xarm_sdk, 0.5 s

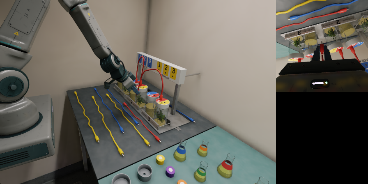R 576 43 149, 66 7 -75, 4 99 13, 12. Base. Camera 231 -598 495, 44 79 -43, 89 -46 6
arm.set_servo_cartesian([576.3, 43.3, 149.1, 169.8, 40.4, 170.9])
arm.set_gripper_position(93)
base.move(0.0, 0.0, 0.0)

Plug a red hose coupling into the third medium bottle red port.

arm.set_servo_cartesian([639.8, -18.8, 193.9, 178.7, 43.7, 173.3])
arm.set_gripper_position(0)
